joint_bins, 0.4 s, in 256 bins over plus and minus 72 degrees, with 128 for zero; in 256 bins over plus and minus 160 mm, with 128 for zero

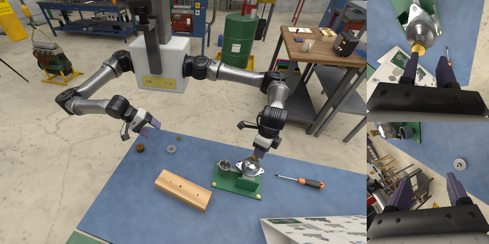R joints 79 21 -75 106 -83 60 70, 446 92 248, -11 70 -71, 14 -69 -71, 66. L joints 74 83 -66 99 -95 97 -107, 444 555 222, 5 6 -100, -85 53 -1, 36. Torso joints 348. Base. Camera 921 356 787, -70 -18 -69, -23 97 -2

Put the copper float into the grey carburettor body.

134 134 114 139 119 146 135 179 125 139 130 133 120 120 173 97 128 128 128 128
